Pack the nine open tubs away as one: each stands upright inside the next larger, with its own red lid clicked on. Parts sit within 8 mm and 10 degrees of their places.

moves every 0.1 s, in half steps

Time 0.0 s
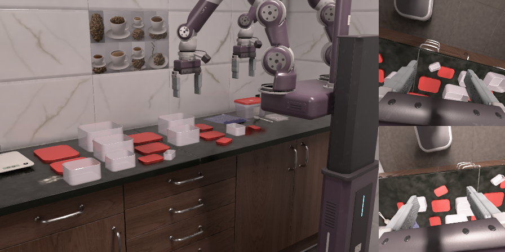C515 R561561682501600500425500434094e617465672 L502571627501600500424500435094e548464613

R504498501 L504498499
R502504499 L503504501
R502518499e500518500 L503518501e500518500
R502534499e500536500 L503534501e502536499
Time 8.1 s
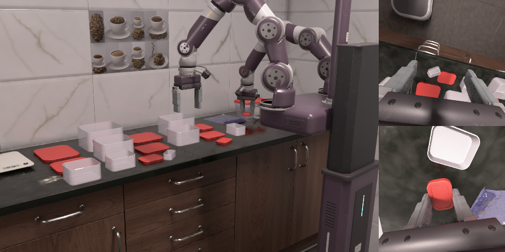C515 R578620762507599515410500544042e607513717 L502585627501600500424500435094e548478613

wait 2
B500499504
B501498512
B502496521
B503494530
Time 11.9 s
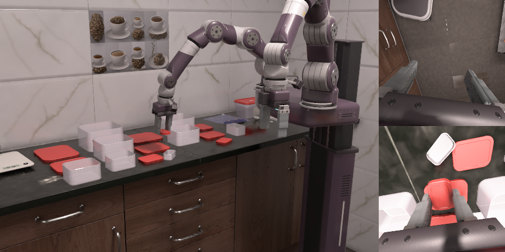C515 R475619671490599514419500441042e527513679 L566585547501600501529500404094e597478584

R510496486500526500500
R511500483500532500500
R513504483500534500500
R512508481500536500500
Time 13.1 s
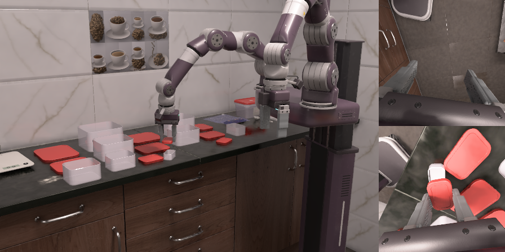C515 R481625659502598517401500511042e526521670 L566585547501600501529500404094e598478584

R510516486498528501500
R507518489498520501500
R506518494500514500500
hold
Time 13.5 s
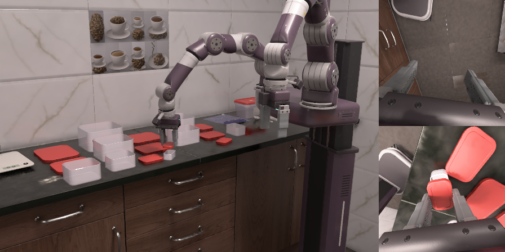C515 R483629656505598517404500528042e525524668 L566585547501600501529500404094e598478584

R503502501
hold
R501498502
R501500502
R501512502
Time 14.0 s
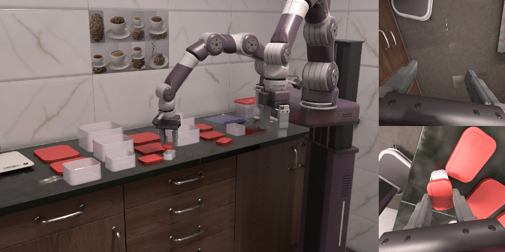C515 R483629656505598517404500528042e525525668 L566585547501600501529500404094e598478584

R501524502
R501524502
R501518502
R503518501
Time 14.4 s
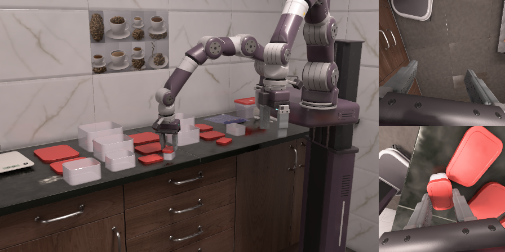C515 R483634656505598517404501528042e524529668 L566585547501600501529500404094e598478584

R503522501
R503524501
R501520502
R501520502
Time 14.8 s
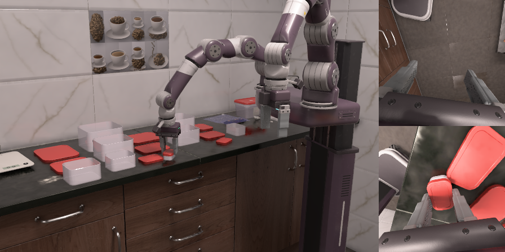C515 R483637656505598517404500528042e524531667 L566585547501600501529500404094e597478584

hold
hold
R503500501
R501478504
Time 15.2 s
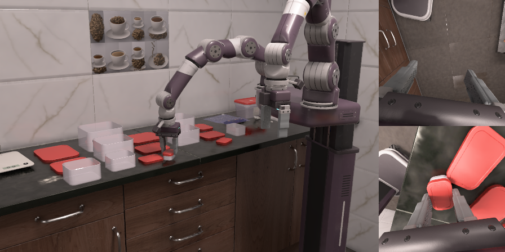C515 R483637656505598517404500528042e524531667 L566585547501600501529500404094e597478584

R501444508
R503416520500498500500
R504414547500494500500
R502424578501490497500
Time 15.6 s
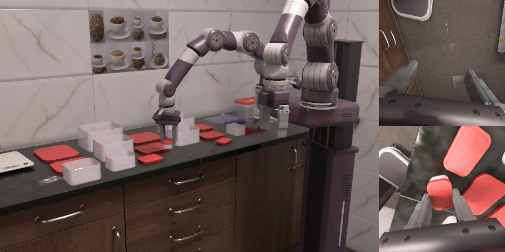C515 R483623660504599516403499526042e527519672 L566585547501600501529500404094e598478584

R499446598501486497500
R496464610502484499500
R496476614502484499500
R499482617502484499500
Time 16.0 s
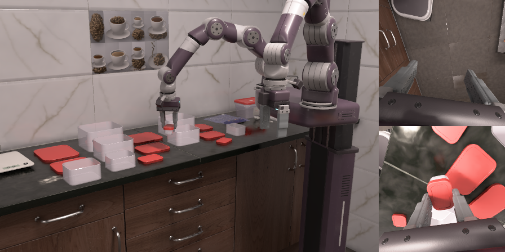C515 R481615681503599516401500515042e528509684 L566585547501600501529500404094e597478584

R499484617502482499500
R499484617502482499500
R497484618502484499500
R496486616502484499500
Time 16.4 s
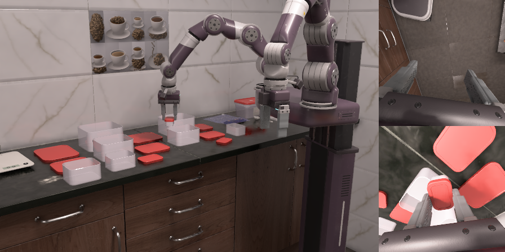C515 R481612706501599517400500503042e529506698 L566585547501600501529500404094e597478584

R498486615502482499500
R499484617503482501500
R499484617501482502500
R496486616501482502500
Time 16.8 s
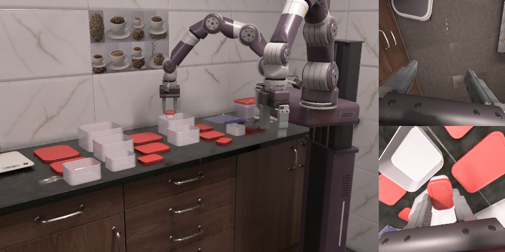C515 R480610729498599516400500490042e530505711 L566585547501600501529500404094e597478584

R496490616502484499500
R496492616502484499500
R497494618503482501500
R498496615503482501500
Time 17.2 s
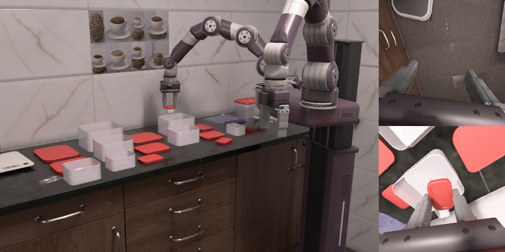C515 R478608753497599516403500478042e531508724 L566585547501600501529500404094e597478584

R498502615503482501500
R498508615503484501500
R498518613503484501500
R499528606502484499500
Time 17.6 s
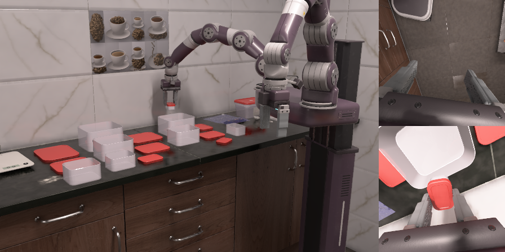C515 R477610777494599515406500466042e531517737 L566585547501600501529500404094e597478584

R500544589502486499500
R501552568501490502500
R501552540501494502500
R500542519503496501500
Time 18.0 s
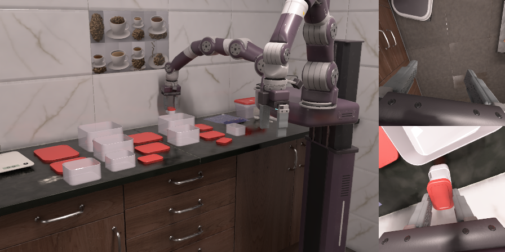C515 R477621792494599514409500459042e530533746 L566585547501600501529500404094e597478584

R502522506
hold
R504498499
hold
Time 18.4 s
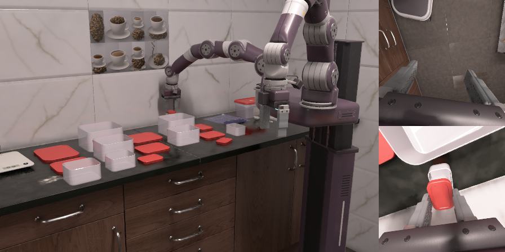C515 R477624792493599515409500458042e530535747 L566585547501600501529500404094e597478584

hold
hold
R501496497
hold
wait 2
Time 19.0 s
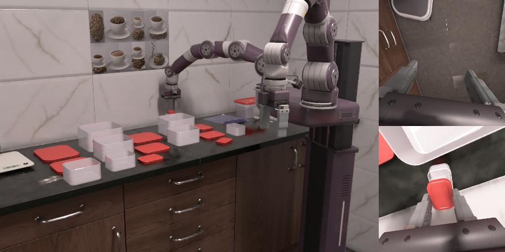C515 R477624792493599515409500458042e530535747 L566585547501600501529500404094e597478584

R501508497501500502500
R499518498
R499528498
R500532500
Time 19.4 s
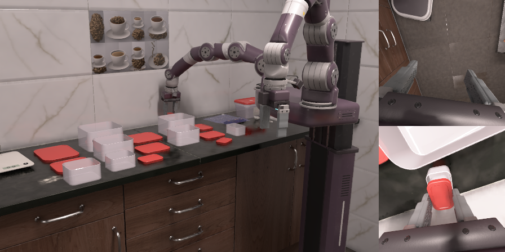C515 R476629792493599515409500458042e530538747 L566585547501600501529500404094e597478584

R502528499
R502518499
R502508499
hold
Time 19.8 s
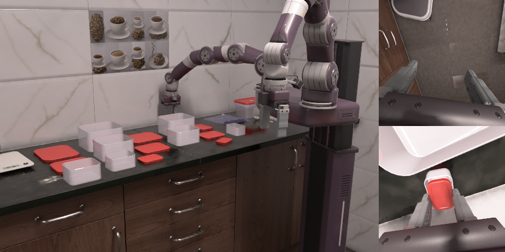C515 R476633792493599516409500458042e529542747 L566585547501600501529500404094e597478584

hold
hold
R504498499502500499500
R504500499502500499510
R504500499500500500507
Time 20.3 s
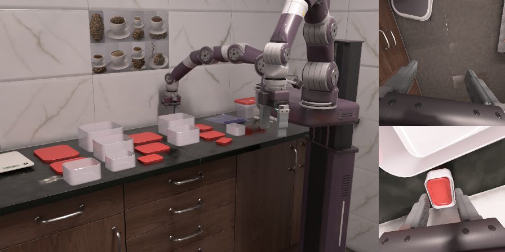C515 R476633792493598516409500458052e529542747 L566585547501600501529500404094e597478584

R502494499
R503478497
R504460494501502502500
R509442484500506500500
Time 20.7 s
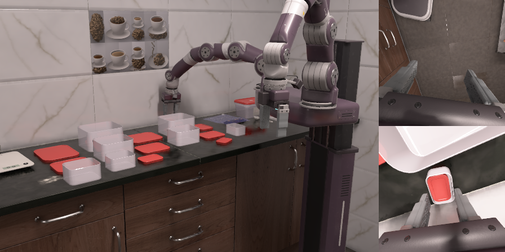C515 R477628792492598516409500459049e530538747 L566585547501600500529500404094e597478584

R517434469500510500520
R525436445500516500500
R537446423499522498500
R542466409499528498500
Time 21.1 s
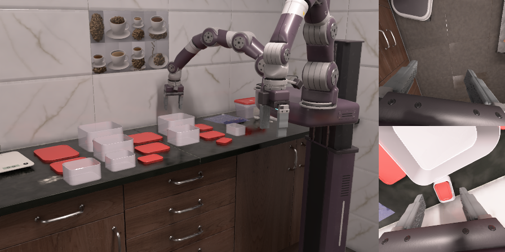C515 R482616779495598518404500471069e532520740 L566585547501600500529500404094e597478584

R546484403499530498500
R546496401497532499500
R544502404497530499500
R541504413497526499500
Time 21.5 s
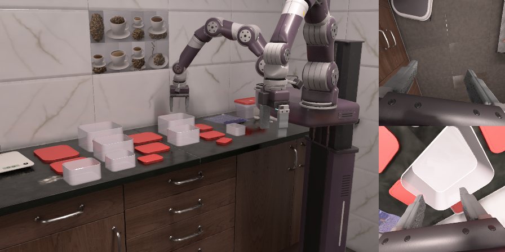C515 R491616759498598518400500493069e535509729 L566585547501600501529500404094e597478584

R535504426497524499500
R528502441499520498500
R521502457499514498500
R513500476
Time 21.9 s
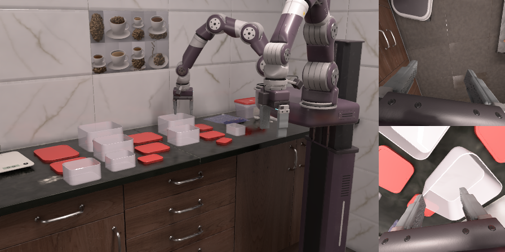C515 R496616748501598518400500505069e536505722 L566585547501600501529500404094e597478584

R506500494498502501500
hold
hold
R502498499
hold
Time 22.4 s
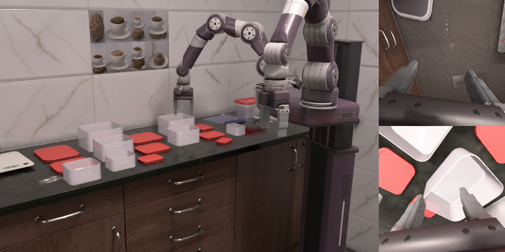C515 R496616748501598518400500505069e536505722 L566585547501600501529500404094e597478584

B496500500
B484499500
B468498499
B454497499
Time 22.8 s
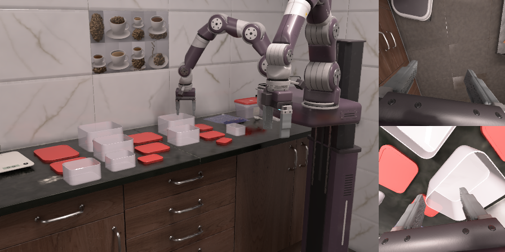C515 R501617750502598518400501505069e542505724 L570586549502600501529500404094e604478586

B448497499
B449497499
B456497498
B469498499
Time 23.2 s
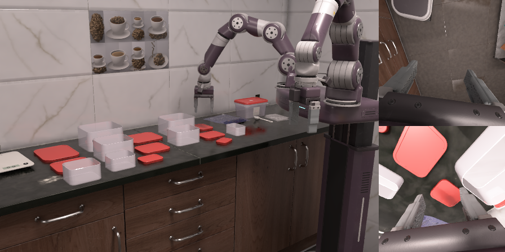C515 R524616758501598518400500506069e562505732 L592585557500600500528500404094e623478593

B486499500
hold
hold
hold
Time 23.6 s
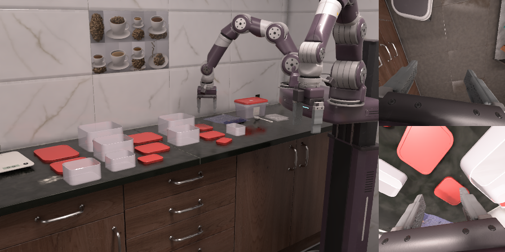C515 R525617759501598518400500506069e565505733 L594585558501600501528500404094e626478594

hold
hold
hold
hold
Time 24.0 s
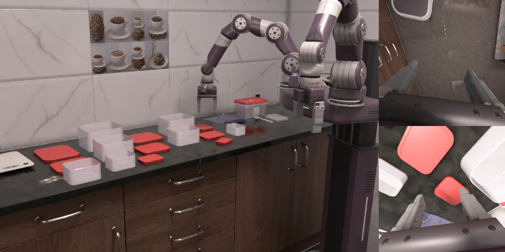C515 R526616759501598518400500506069e565505733 L595585558501600501528500404094e626478595

hold
R509504482500506500500
R521510463500512500500
R530516441500518500500
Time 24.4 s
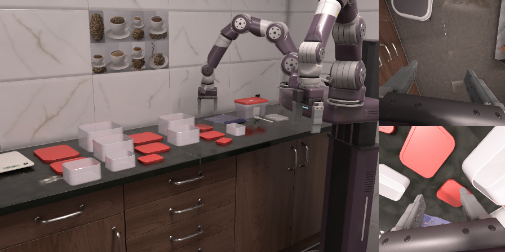C515 R527618756502598518401500510069e565505731 L594585558501600501528500404094e626478594

R533520427500522500500
R539526412500526500500
R542530402498530501500
R545532399498532501500
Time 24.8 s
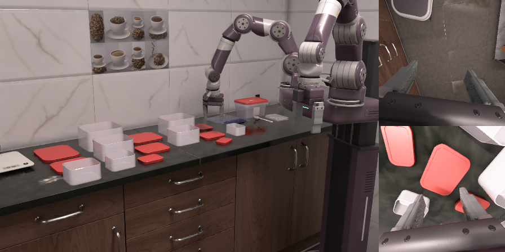C515 R535623738505598518404500528069e565506722 L594585558501600501528500404094e626478594

R546532401498532501500
R541532413498528501500
R535532424497522499500
R525532445497516499500
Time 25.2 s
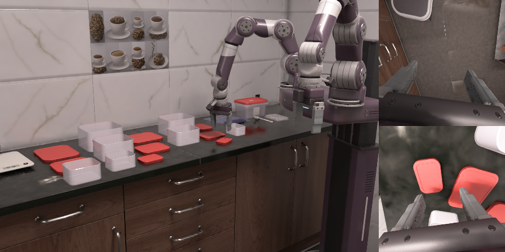C515 R543630720509598516412500547069e565509710 L594585558501600501528500404094e626478594

R517528464498512501500
R509518482
hold
hold
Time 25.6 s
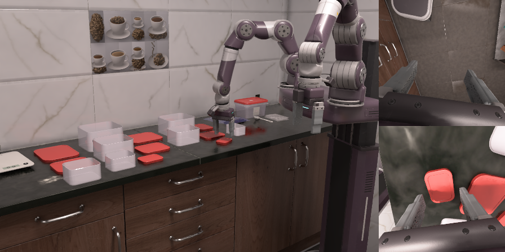C515 R545634715509598516414500552069e564512707 L594585558501600501528500404094e626478594

hold
hold
hold
R501500504
L503498501
